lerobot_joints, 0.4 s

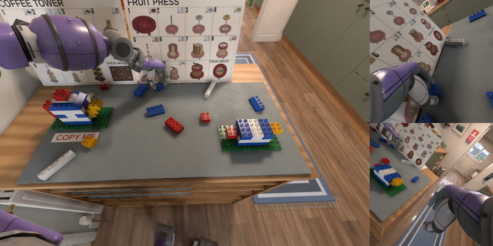R joints 120 93 -88 110 99 -59 -13, 449 -384 161, 0 0 -100, 88 48 0, 40, tips 15 19 124, 23 74 125, 6 75 125, -10 40 66. L joints 117 55 -110 86 92 -34 -1, 598 254 29, 0 0 -100, -86 51 0, 26, tips 15 -26 124, 24 -67 125, 6 -68 125, -10 -41 61. Torso joints 424. Base. Head 15 55. Camera 159 19 435, 55 15 -82, 26 -96 0
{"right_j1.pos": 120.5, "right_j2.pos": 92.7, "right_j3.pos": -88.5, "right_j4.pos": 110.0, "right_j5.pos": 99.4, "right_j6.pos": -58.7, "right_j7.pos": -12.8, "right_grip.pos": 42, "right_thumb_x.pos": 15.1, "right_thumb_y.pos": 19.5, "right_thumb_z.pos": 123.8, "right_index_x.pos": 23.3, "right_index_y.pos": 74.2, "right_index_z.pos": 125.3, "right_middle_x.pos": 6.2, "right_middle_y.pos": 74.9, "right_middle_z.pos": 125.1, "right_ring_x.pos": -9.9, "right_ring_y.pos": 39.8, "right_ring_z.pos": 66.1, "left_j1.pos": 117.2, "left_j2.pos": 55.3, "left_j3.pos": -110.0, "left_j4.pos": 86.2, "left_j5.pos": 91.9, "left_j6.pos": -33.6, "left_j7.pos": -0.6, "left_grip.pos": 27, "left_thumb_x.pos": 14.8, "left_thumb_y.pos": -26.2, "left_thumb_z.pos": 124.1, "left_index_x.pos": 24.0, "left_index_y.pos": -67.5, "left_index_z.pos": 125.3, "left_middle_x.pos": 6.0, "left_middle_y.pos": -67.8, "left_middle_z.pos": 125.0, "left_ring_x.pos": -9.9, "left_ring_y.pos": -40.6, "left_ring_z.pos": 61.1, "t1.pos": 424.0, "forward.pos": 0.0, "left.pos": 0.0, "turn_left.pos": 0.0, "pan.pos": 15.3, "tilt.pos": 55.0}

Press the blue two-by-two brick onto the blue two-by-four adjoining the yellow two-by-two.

{"right_j1.pos": 120.3, "right_j2.pos": 92.6, "right_j3.pos": -88.7, "right_j4.pos": 109.9, "right_j5.pos": 99.4, "right_j6.pos": -58.5, "right_j7.pos": -12.9, "right_grip.pos": 42, "right_thumb_x.pos": 15.3, "right_thumb_y.pos": 19.7, "right_thumb_z.pos": 124.0, "right_index_x.pos": 23.3, "right_index_y.pos": 74.4, "right_index_z.pos": 125.3, "right_middle_x.pos": 6.2, "right_middle_y.pos": 75.1, "right_middle_z.pos": 125.1, "right_ring_x.pos": -9.9, "right_ring_y.pos": 39.6, "right_ring_z.pos": 66.1, "left_j1.pos": 122.4, "left_j2.pos": 55.4, "left_j3.pos": -112.5, "left_j4.pos": 91.9, "left_j5.pos": 86.0, "left_j6.pos": -35.4, "left_j7.pos": 11.4, "left_grip.pos": 12, "left_thumb_x.pos": 16.6, "left_thumb_y.pos": -44.7, "left_thumb_z.pos": 118.7, "left_index_x.pos": 22.7, "left_index_y.pos": -56.4, "left_index_z.pos": 122.5, "left_middle_x.pos": 5.5, "left_middle_y.pos": -58.6, "left_middle_z.pos": 122.1, "left_ring_x.pos": -9.9, "left_ring_y.pos": -41.6, "left_ring_z.pos": 57.5, "t1.pos": 425.3, "forward.pos": 0.1, "left.pos": -0.1, "turn_left.pos": 0.0, "pan.pos": 15.2, "tilt.pos": 55.0}
